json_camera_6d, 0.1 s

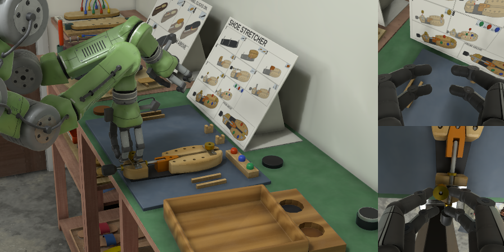R -158 72 1595, -2 90 43, 46 39 -80, 22, tips 18 -19 146, 18 19 146, -18 13 144, -18 -11 144. L -32 -124 1850, 43 47 77, 75 29 -60, 28, tips 18 22 130, 18 -21 130, -18 -22 131, -18 22 131. Base. Camera 816, 2 -90 -43
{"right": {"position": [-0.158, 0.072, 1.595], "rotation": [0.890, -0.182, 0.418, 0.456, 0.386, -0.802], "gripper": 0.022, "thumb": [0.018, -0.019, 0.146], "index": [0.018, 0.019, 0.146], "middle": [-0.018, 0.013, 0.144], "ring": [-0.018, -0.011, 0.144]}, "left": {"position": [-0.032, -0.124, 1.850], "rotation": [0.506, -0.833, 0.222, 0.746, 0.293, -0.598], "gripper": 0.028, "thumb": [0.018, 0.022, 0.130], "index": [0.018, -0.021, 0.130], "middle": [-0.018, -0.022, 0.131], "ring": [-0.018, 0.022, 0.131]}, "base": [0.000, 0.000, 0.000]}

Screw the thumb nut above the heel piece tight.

{"right": {"position": [-0.160, 0.068, 1.602], "rotation": [0.999, 0.029, -0.023, -0.033, 0.424, -0.905], "gripper": 0.006, "thumb": [0.018, -0.009, 0.143], "index": [0.018, 0.005, 0.142], "middle": [-0.018, 0.004, 0.141], "ring": [-0.018, -0.003, 0.141]}, "left": {"position": [-0.032, -0.124, 1.850], "rotation": [0.506, -0.834, 0.222, 0.746, 0.293, -0.598], "gripper": 0.028, "thumb": [0.018, 0.022, 0.130], "index": [0.018, -0.022, 0.130], "middle": [-0.018, -0.022, 0.131], "ring": [-0.018, 0.022, 0.131]}, "base": [0.000, 0.000, 0.000]}
